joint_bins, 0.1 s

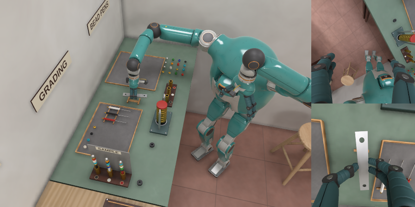R joints 81 81 -65 94 92 -82 -12, 508 -374 73, 1 0 -100, 71 70 0, 18, tips 0 -18 144, 12 18 146, -12 18 146. L joints 142 72 -80 87 -56 115 -36, 431 218 444, 0 0 -100, 0 -100 0, 126, tips 0 75 145, 12 -74 147, -12 -74 147. Torso joints 436. Base. Camera 1127 515 1222, -44 -49 -75, -76 65 2

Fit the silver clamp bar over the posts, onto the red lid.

134 129 128 133 130 124 119 7 128 127 129 128 129 128 128 128 128 128 128 128 128 128 128 128 255 128 128 128 128 128 128 128 128 128 128 128 128 128
